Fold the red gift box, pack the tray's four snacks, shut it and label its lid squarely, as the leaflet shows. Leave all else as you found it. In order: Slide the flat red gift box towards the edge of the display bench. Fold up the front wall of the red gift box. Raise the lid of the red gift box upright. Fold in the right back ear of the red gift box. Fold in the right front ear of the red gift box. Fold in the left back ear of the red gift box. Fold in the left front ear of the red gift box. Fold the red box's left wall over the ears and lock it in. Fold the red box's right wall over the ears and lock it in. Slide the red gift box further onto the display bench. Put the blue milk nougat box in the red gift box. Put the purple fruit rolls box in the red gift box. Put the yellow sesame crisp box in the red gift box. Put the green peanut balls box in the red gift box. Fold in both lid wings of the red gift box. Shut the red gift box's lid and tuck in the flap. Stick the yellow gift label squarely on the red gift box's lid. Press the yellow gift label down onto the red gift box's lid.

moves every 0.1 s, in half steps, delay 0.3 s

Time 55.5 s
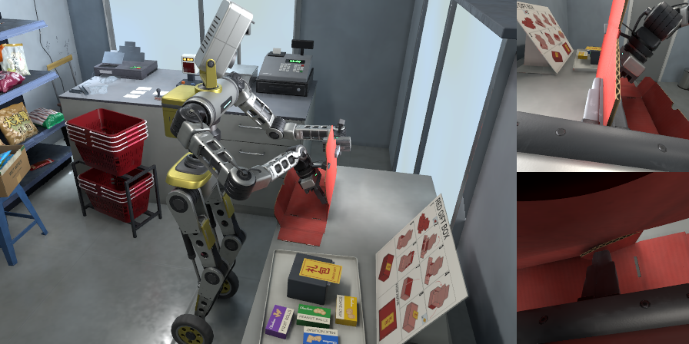C529 R563717590551585486474500403000e486670544 L575689630475500403404516525002e522696710

R420456492512498534500
R400484490514498529500
R389502487515500526500
R386506486515500526500
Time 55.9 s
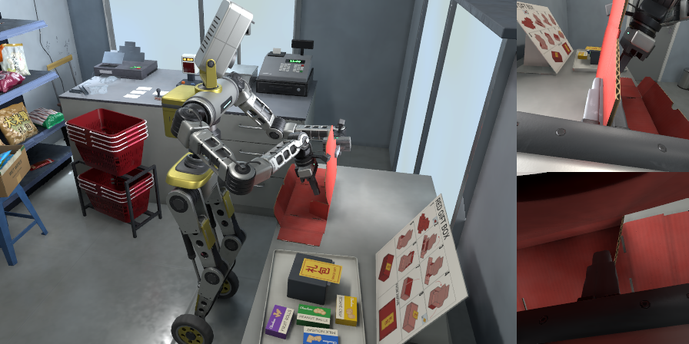C529 R553706589534594492474501403000e487663541 L575689630474500403405516525002e522696710

R386508486514498524500
R386510486513498523500e427490461
R398514486512500516500
R418522484508500507500
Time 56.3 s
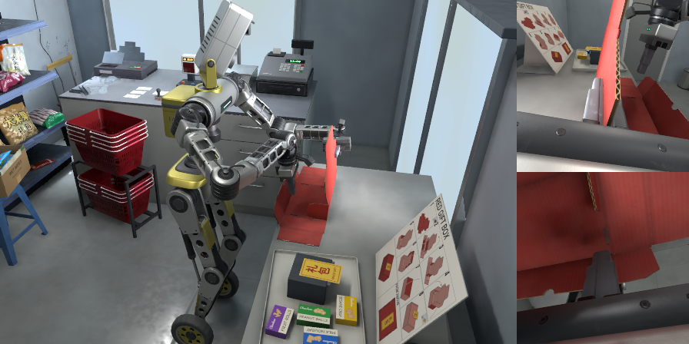C529 R530705586516599502475506403000e476663533 L575689630474500403405516525002e522696710

R457540485503498480500
R496556484497498458500
R514558485495498450500
R523548485494498453500
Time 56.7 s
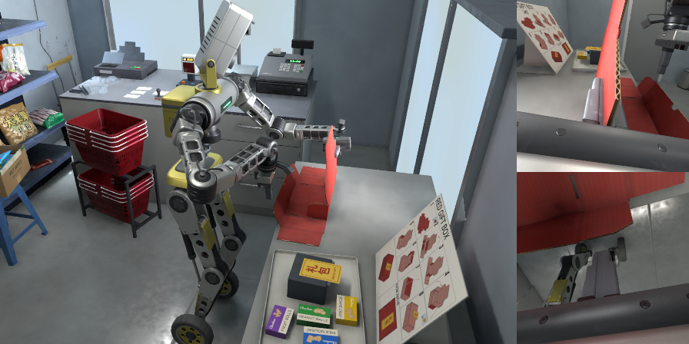C529 R510709583510599509475511404000e459661525 L575689630474500403405516525002e523696710

R535520480499498478500
R548494475502500503500
R562480488505502525500
R567476508504502536500
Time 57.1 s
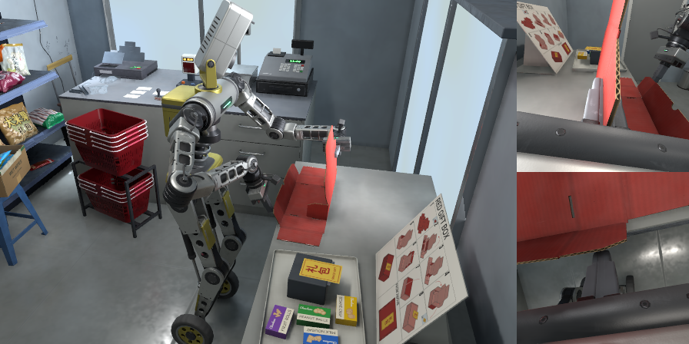C529 R513720579542591506481515403000e443662523 L575689630474500403405516525002e523696710

R560474537504500536500
R546476557503500535500e617506544
R524484567498500529500
R503494567492500523500
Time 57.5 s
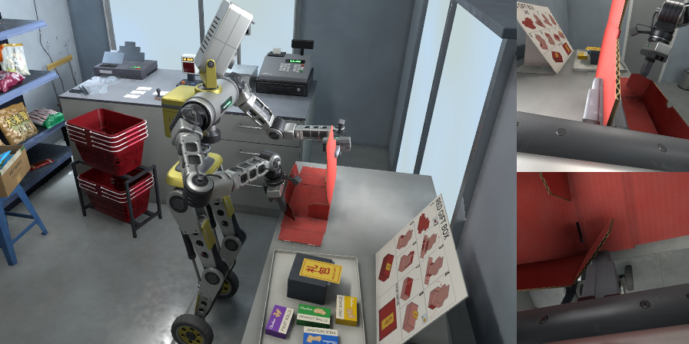C529 R527716578524597509477514404000e456664525 L575689630475500403404515525002e522696710

R482510563490500519500
R470520556491502517500
R469524543495502512500
R476522527497500506500
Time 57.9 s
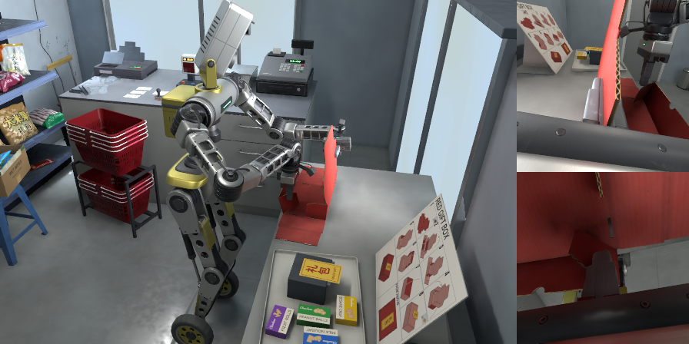C529 R530714592503600506475506403000e478666535 L575689630474500403405516526002e523696710

R486514512
hold
hold
R502498499
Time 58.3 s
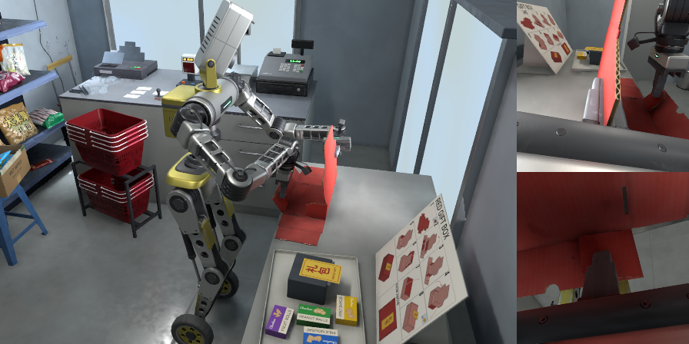C529 R524718600495600501474500403000e484669541 L575689630474500403405516526002e523696710

R509480495
R518458487
R528436480498500497500
R533424472495500487511
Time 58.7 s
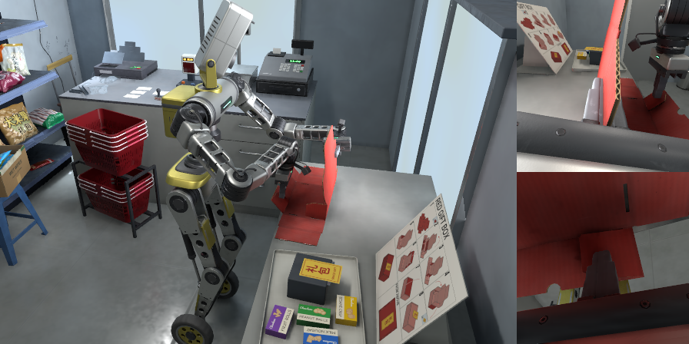C529 R524718600495600501474500403000e484670542 L575689630474500403405516526002e523696710

R530450464489500460500
R525486458483500436523
R519504457479500427500e437500457
R518504462480500424522e435502461
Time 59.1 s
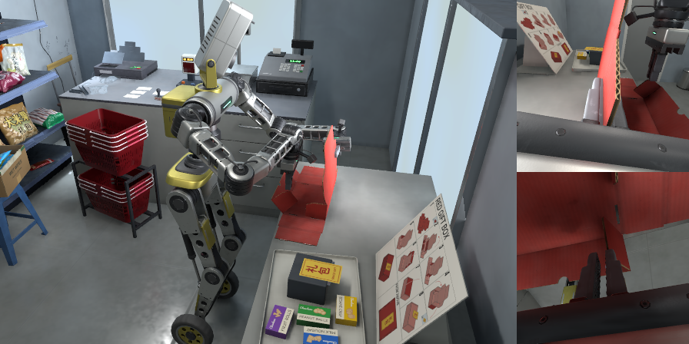C529 R530704596504600499474500403011e486663540 L575689630474500403405515526002e523696710

R514502472484500435500e443510472
R511502478487498452500e457516485
R508500486491498473500e475510493
hold
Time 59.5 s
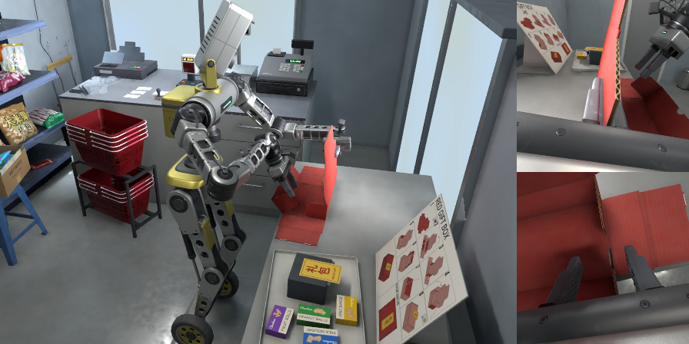C529 R534704587555582485474500403054e473663531 L575689630474500403405516526002e523696710

hold
R499520498500502500500
R497542499500504500500
R496562500500504500500
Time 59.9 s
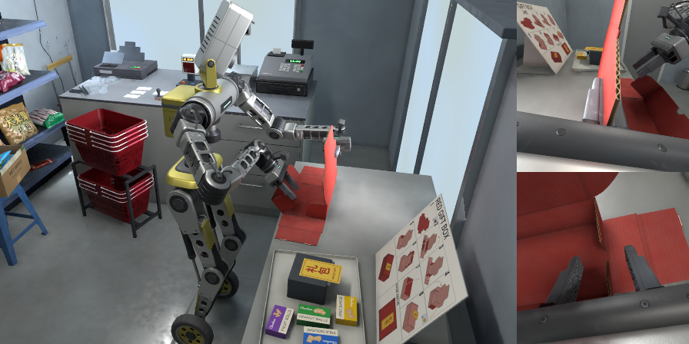C529 R535704585568571482475500403054e467665529 L575689630474500403405516526002e523695710

R497570502500504500500
R503562498e499522510
R516544496
R534520490
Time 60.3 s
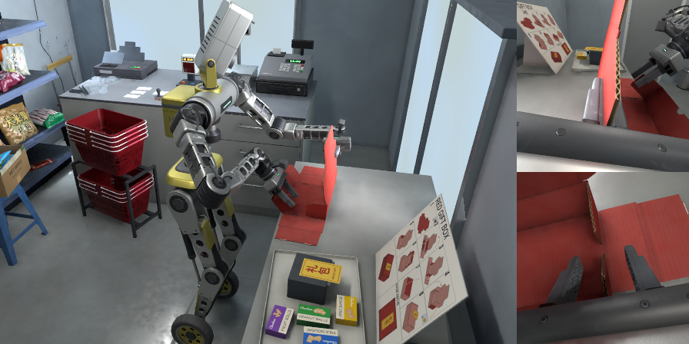C529 R535715585568571480472500404054e466669530 L575689630474500403405515526002e523696710

R547500485
R550498483
R550504483500500500486
R541510486
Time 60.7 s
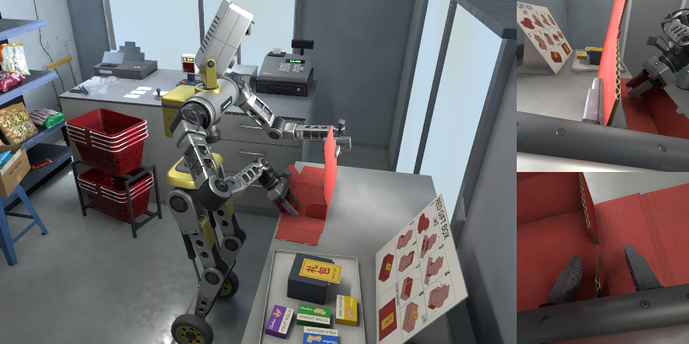C529 R540722583568571480472500404054e467672532 L575689630474500403405516526002e523696710

R531510490e514494504
R516506496e508496502
hold
R502502499
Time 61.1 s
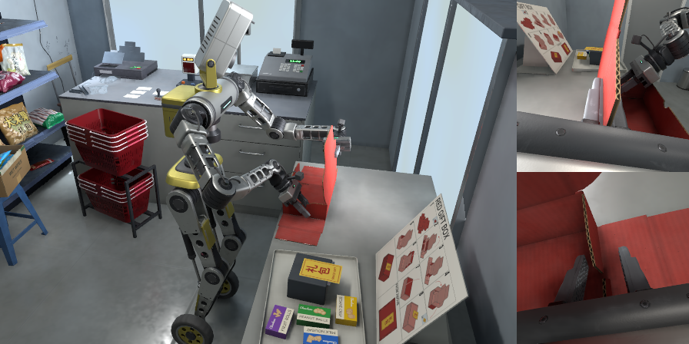C529 R549723580567571480471500404040e470671533 L575689630474500403405515526002e523696710

R502500499499500498460
hold
hold
hold
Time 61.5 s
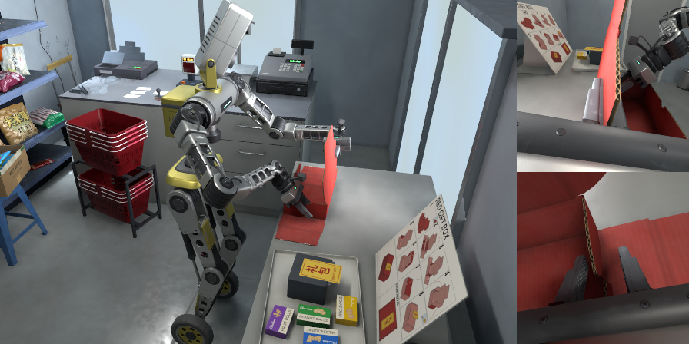C529 R550723580568571480472500404035e472671534 L575689630474500403405516526002e523696710

hold
R500502496500502500500
hold
hold
L500500500500500500500
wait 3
L500500500500500500528
hold
hold
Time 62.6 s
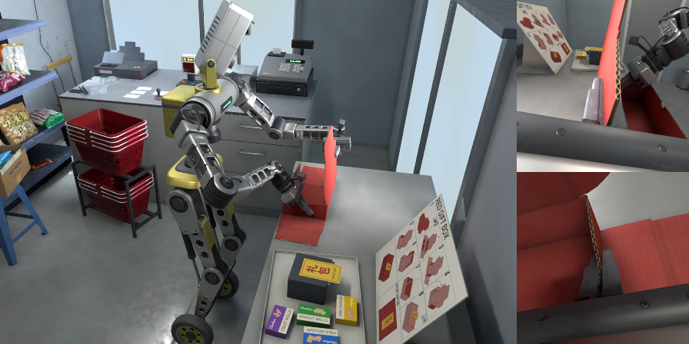C529 R551723580568571480472500404002e472671534 L575689630474500403405515526002e523696710

hold
L505502509
L511504528
L519504554
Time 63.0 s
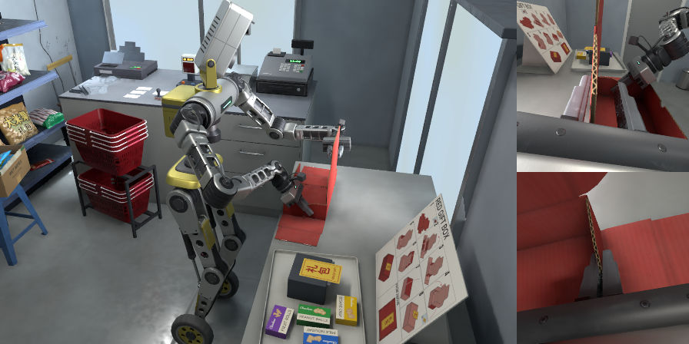C529 R551723580568571480472500404002e471671534 L575689630474500404405515526030e523696710

L529504585500498500500
L533508596501496502500
L531514579506490510500
L527522549515482523493
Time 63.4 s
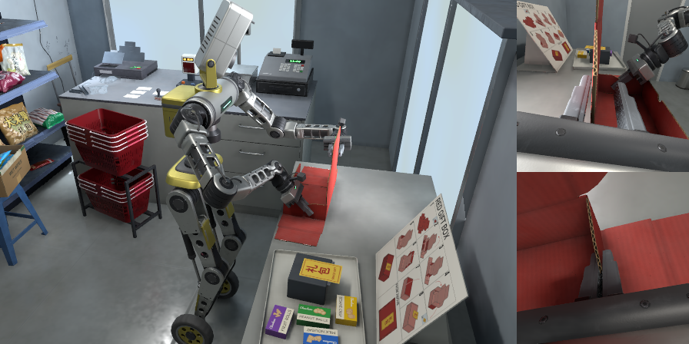C529 R550723580568571480472500404002e471671534 L577690636474500403405515526030e523695712

L527534519525468541500
L528544500532456553486e465512547
L527550494535452558500
L527548494535452558493
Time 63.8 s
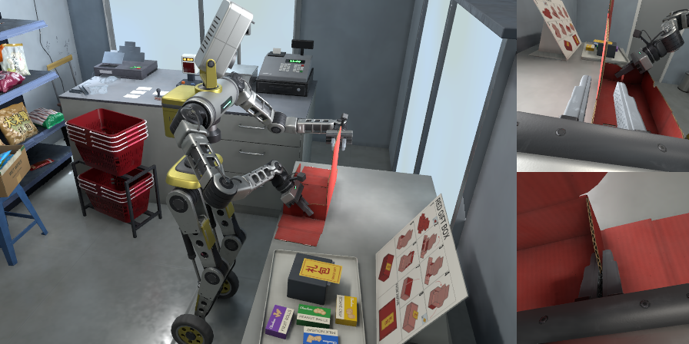C529 R550723580568571480472500404002e471671534 L584693653482503402402505519030e523692720

L528548493535452558500
L527544494532456553491
L519532496523466540500
L511520499515478526500
